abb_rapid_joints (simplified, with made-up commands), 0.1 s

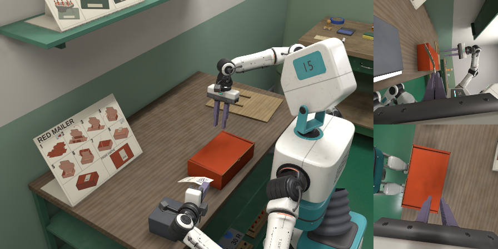R joints 138 18 -124 84 -38 78 137, 464 -68 161, -1 13 -99, 100 2 -1, 27. L joints 141 121 -125 116 147 -81 -156, 315 291 148, 25 -95 -21, 5 -20 98, 0. Torso joints 198. Base. Camera -224 1209 1106, 47 -69 -55, -83 -56 0
T_ROB_R: MoveAbsJ [137.7,17.9,-124.1,83.8,-37.8,78.2,137.2], v10, fine, tool0;
T_ROB_R: g_MoveTo 27.5;
T_ROB_L: MoveAbsJ [141.2,120.7,-124.6,116.1,146.7,-80.8,-156.5], v10, fine, tool0;
T_ROB_L: g_MoveTo 0.1;
Set_torso [197.6];
Set_base [0.0,0.0,0.0];

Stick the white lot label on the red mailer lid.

T_ROB_R: MoveAbsJ [137.7,17.9,-124.2,83.9,-37.9,78.0,137.2], v10, fine, tool0;
T_ROB_L: MoveAbsJ [143.3,117.3,-131.2,122.5,145.7,-71.4,-155.4], v300, fine, tool0;
T_ROB_L: g_MoveTo 0.0;
Set_base [-0.1,0.0,0.0];
